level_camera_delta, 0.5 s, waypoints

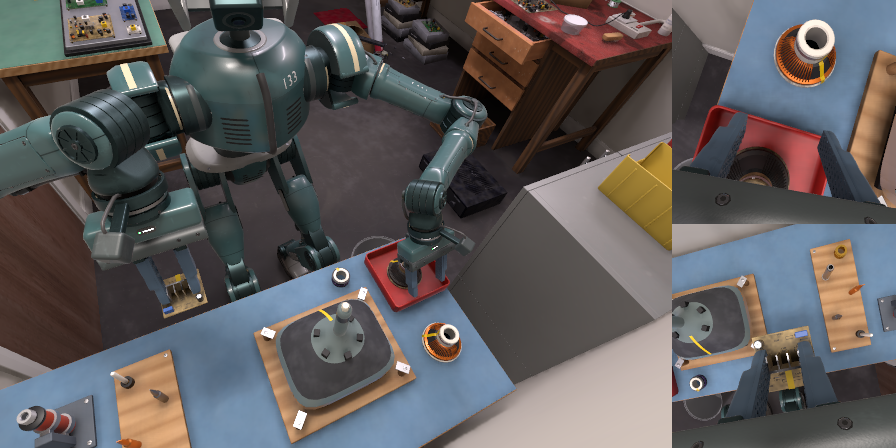R -168 430 201, 15 94 -31, -90 0 -43, 27. L 248 677 347, 22 90 -37, -86 0 -52, 66. Base. Camera 763, 6 81 59, 100 -8 0

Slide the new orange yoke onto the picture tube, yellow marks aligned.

R500500500500500500474 L532503413500487499500
